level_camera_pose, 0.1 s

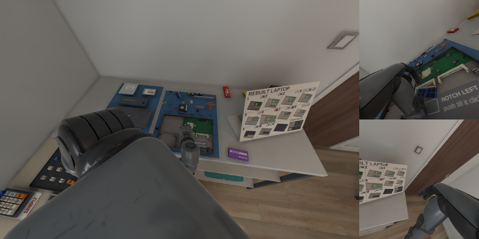R 555 231 109, 0 100 0, 74 0 68, 96, tips 17 -13 122, 29 106 123, 6 107 125, -18 107 121. L 42 621 324, -3 96 29, 11 29 -95, 19, tips 17 -21 108, 26 -71 109, 6 -44 75, -13 -40 67. Base. Head 48 55. Camera 661, 0 82 58, 100 0 0
R639558277500600500574500568096t500500500i500500500m500500500r500500500 L510655331497596529511529405019t500500500i500500500m500500500r500500500 B500500500 E500500

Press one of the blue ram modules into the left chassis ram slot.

L510655331497596529510529405019t501500499i500501500
